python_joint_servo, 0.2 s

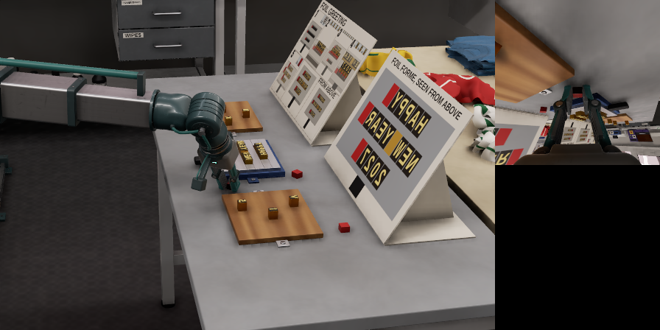R joints 20 87 131 132 29 -80 -78, 794 -152 21, 29 41 -87, -82 58 0, 17. Torso joints 561. Base. Camera 482 -1742 808, 20 89 -42, 98 -21 2
arm.servo_j([0.346, 1.526, 0.131, 0.132, 0.511, -1.400, -1.358])
arm.gripper.move(0.017)
torso.move(0.561)
base.move(0.000, 0.000, 0.000)

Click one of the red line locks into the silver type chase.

arm.servo_j([0.346, 1.535, 0.130, 0.132, 0.510, -1.409, -1.354])
arm.gripper.move(0.007)
